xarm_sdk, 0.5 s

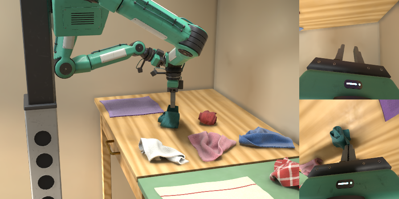R 461 54 229, -2 -4 -100, 36 93 -4, 2. L 541 306 348, 88 -4 -46, 17 96 23, 30. Base. Camera -136 -1748 846, 25 92 -30, 97 -26 0
right.set_servo_cartesian([460.9, 53.7, 229.5, -177.5, 0.0, 158.7])
right.set_gripper_position(18)
left.set_servo_cartesian([541.4, 305.8, 348.3, 153.9, 58.9, 147.4])
left.set_gripper_position(235)
base.move(0.0, 0.0, 0.0)

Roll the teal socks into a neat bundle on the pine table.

right.set_servo_cartesian([467.4, 77.6, 284.1, -178.8, -0.1, 157.2])
right.set_gripper_position(24)
left.set_servo_cartesian([541.4, 305.7, 348.2, 153.9, 58.8, 147.4])
base.move(0.0, -0.1, 0.0)
